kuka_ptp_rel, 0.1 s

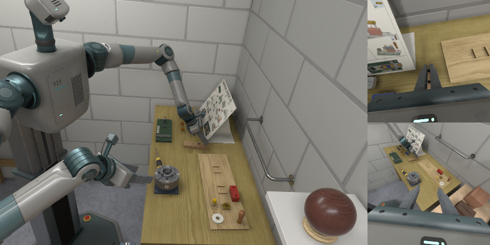R joints 49 60 -41 128 -88 62 -13, 527 -158 395, 25 72 -64, 94 -33 0, 60. L joints 72 68 -121 97 19 -39 -77, 574 573 47, 52 24 -82, 41 -91 -1, 9. Torso joints 918. Camera 843 -751 1043, -25 80 -54, 93 35 8

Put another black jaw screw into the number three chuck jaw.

L: PTP_REL {A1 1.57, A2 0.74, A3 0.16, A4 2.56, A5 1.33, A6 -2.13, A7 -1.27}
L: GRIP(0.1)
